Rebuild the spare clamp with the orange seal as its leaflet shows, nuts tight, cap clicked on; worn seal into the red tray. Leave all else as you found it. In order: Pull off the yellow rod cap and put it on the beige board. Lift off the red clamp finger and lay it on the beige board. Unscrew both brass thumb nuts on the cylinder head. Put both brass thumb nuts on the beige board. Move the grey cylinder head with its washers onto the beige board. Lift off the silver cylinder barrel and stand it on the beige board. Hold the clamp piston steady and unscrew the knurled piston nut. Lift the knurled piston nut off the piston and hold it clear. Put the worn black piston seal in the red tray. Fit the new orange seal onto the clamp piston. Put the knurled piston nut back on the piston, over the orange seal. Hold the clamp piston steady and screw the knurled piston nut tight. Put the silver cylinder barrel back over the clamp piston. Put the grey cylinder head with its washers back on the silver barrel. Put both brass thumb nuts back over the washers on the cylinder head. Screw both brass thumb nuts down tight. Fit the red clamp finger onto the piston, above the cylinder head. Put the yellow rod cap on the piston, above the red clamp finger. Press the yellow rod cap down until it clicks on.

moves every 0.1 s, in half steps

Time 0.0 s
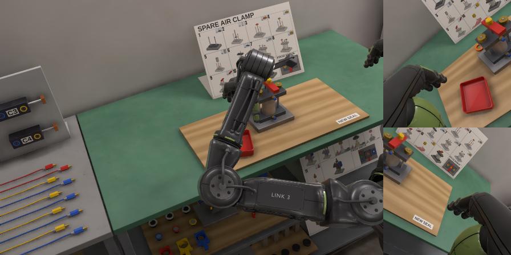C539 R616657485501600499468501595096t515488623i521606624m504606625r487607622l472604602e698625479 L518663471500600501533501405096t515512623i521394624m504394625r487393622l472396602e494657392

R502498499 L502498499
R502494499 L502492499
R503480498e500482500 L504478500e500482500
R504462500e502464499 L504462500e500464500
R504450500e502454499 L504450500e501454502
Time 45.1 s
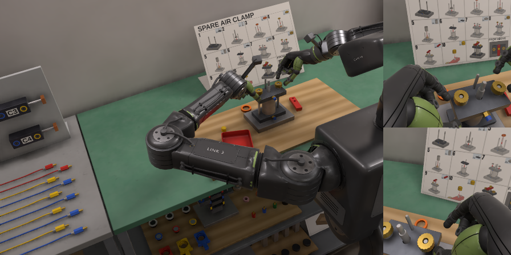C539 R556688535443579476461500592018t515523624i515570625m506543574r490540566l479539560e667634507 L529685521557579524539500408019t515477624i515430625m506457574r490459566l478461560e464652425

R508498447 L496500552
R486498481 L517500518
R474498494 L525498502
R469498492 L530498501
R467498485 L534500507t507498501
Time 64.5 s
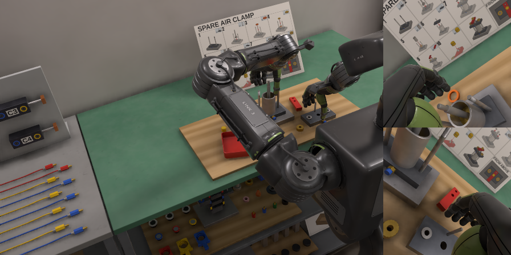C539 R582711521498600498459501591072t515503624i521590625m504591625r487591622l472592608e664632508 L544687529500600500539500408064t514493625i521414625m504413626r488413621l473411609e496627456

R514446529486500535500 L501546496e498520510
R517458537482502545500 L503538499t501495500i500507500m500506500r500506500l500507500e499520508
R517466539479502547500 L500520500t501489500i500513500m500512500r500512500l500513500e500512504
R516466541479500547500 L499506497i500512500m500512500r500512500l500513500
R515466538481500546500 Lt500490500i500512500m500513500r500512500l500513500
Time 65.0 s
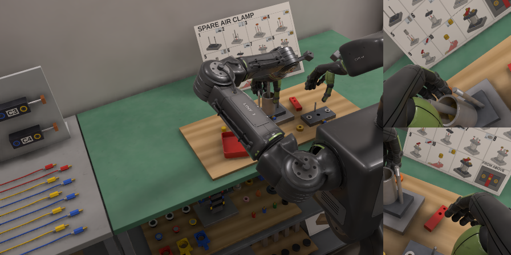C539 R584699531459589481460501591072t515503624i521590625m504591625r487591622l473592608e687641498 L545696529500600500539500408045t515484625i521425625m504424626r488423622l473423609e496631457

R515468536482502545500 Lt500490500i500499500m500512500r500512500l500506500
R511474530485502537500 Lt500497499i500501500m500500499r500504500l500502500
R508480523489502528500 Lt500488498i500505499m500501498
R503490510 Lt501480495i500510498m500504497
R500496500500500504500 Li500511498m500507498
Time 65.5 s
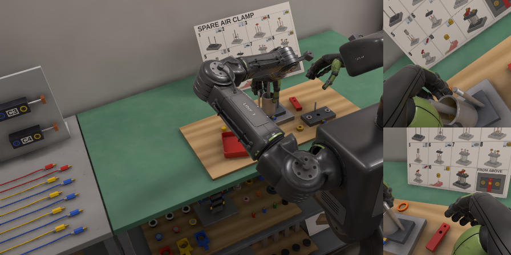C539 R586693538435571472461500592072t515503624i521590625m504591625r487591622l473592608e695648494 L544696529500600500539500408041t516481624i521426625m504425626r488431622l473429609e496630457

Lt501479495i500514497m501510497r500503500l500503500
R499498497500500500500 Lm501511497
R499498497
hold
hold
hold
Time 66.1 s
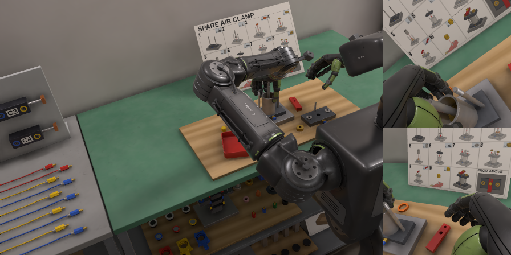C539 R586693538435571473461500592072t515503624i521590625m504591625r487591622l473592608e695648493 L544696529500600500540500408040t516481624i522427625m504425625r488434622l473432609e496630457

R498496495
hold
hold
hold
R479502494502504505500t500513500i500488500m500488500r500488500l500488501e487490510 L499474497
R457506489504508512500t500508500i500497500m500498500r500494500l500494501 L499452497
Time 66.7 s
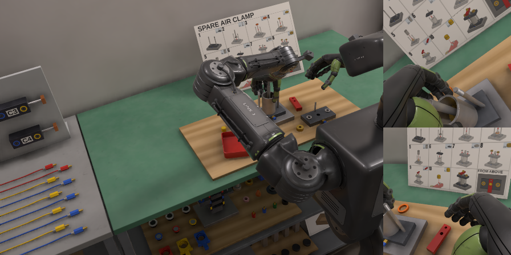C539 R584693538433570474462499593067t515505624i521587626m504588625r487588622l473589609e694647494 L545694529500600500539500408040t516481624i522427625m504425625r488434622l473432609e496630457

R445506482507508516500t500505500i500497500m500497500r500497500l500496500e478514523 L499448497
R441508480507508516500t500504500i500495500m500495500r500496500l500497500e476546527 L499454497
R440508482506508517500i500495500m500495500e478564528 L499454497
R434510482507510520500i500495500m500495500 L499446497
R426510481508512523500t500505500i500497500m500499500 L498440499
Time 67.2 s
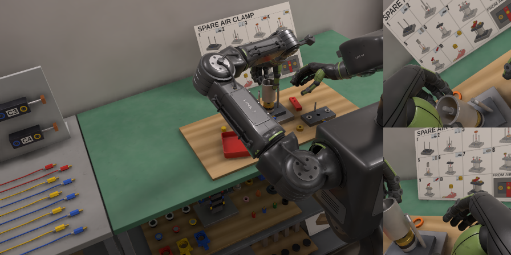C539 R568695533422560482470489595050t515514624i521579626m504580625r487580622l473581609e687659501 L545680529500600500539500408040t516481624i522427625m504425625r488434622l473432609e497623455

R432510481509510521500t500501500i500499500m500498500 L499438497
R447504483507508516500t500506500i500496500m500498500 L499432497
R470500488504506510500t500499500i500501500m500499500 L500434496
Ri500501500 L498436495
R499498497 L480450490e496484479
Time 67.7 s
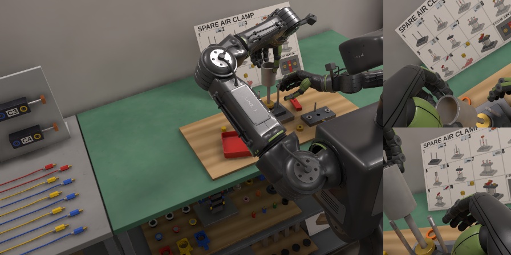C539 R556696531414550490478481596046t515517624i521578626m504578625r487579622l473581609e679674505 L544664529500600500539500408040t516481624i522427625m504425625r488434622l473432609e498618452

L457470485e475492471
L432506477e451510465
L419538471e436524461
L417562471e435536463
L427566473e443538466
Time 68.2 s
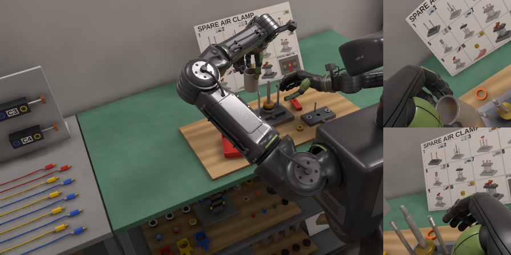C539 R556696531414550490478481596047t515516624i521578626m504578625r487579622l473581609e679674505 L527668524500600500539500408040t516481624i522427625m504425625r488434622l473432609e486621442

L441578476e450542473
L454586481e460544482
L470594488e473544493
L484598491t502479495i499513497e483542504
L495584496
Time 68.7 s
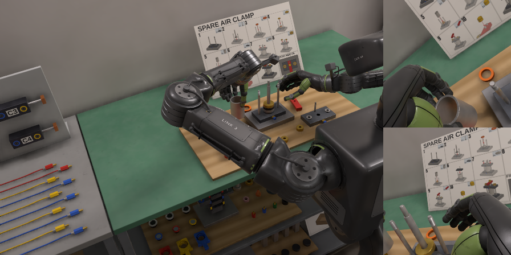C539 R556696531414550490478481596047t515516624i521578626m504578625r487579622l473581609e679674505 L516693520500600500539500408040t516481624i522427625m504426625r488434622l473432609e476633438

R501498498 L499564497
L501542496
L501526496t501482496i499511498m500508498
L501514498t500492499i500505499m500503499
L501506498t500501500i500499500m500499500r500499500l500499500
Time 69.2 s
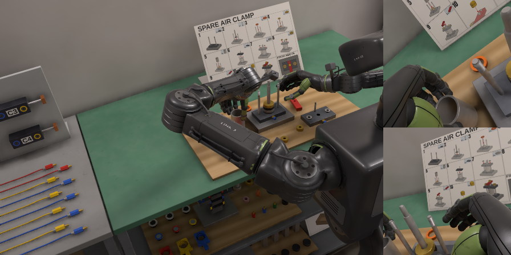C539 R556696531414550490478481596047t515516624i521578626m504578625r487579622l473581609e679674505 L516704520500600500539500408041t516482624i521427625m504426626r488434622l473432609e475639440

Lt500503500i500497500m500497500r500497500l500497500
Lt500504500i500495500m500495500r500495500l500495500
Lt500510500i500489500m500490500r500482500l500484501
Lt499508500i500491500r500484500l501486501
Lt499505500r500488500l500488499
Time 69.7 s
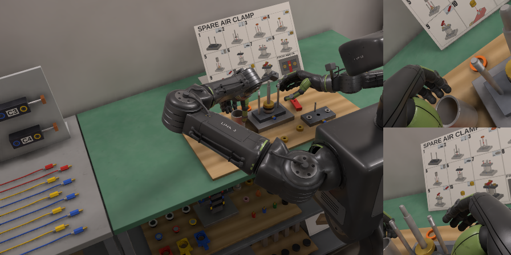C539 R556697531414550490478481596047t515516624i521578626m504578625r487579622l473581609e679674505 L516705520500600500540500408060t516491624i521416625m504416626r488418622l473417610e475639441

Lm500499500
hold
R501498498 Lt500499500l500499500
hold
hold
R487504495 L499476497
